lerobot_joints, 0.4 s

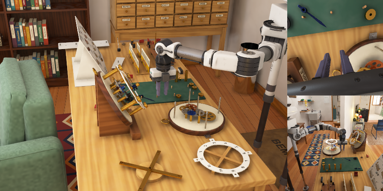R joints -52 95 91 97 85 88 36, 768 25 88, 0 0 -100, -99 -14 0, 25. Torso joints 608. Base. Camera 1077 1433 848, -14 -87 -48, -99 15 2
{"j1.pos": -51.5, "j2.pos": 95.3, "j3.pos": 91.3, "j4.pos": 97.3, "j5.pos": 84.8, "j6.pos": 87.9, "j7.pos": 36.2, "grip.pos": 23, "t1.pos": 607.9, "forward.pos": 0.0, "left.pos": 0.0, "turn_left.pos": 0.0}

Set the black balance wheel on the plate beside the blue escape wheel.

{"j1.pos": -34.7, "j2.pos": 93.6, "j3.pos": 92.9, "j4.pos": 75.7, "j5.pos": 85.9, "j6.pos": 87.8, "j7.pos": 49.3, "grip.pos": 23, "t1.pos": 607.9, "forward.pos": -0.1, "left.pos": 0.2, "turn_left.pos": 0.0}
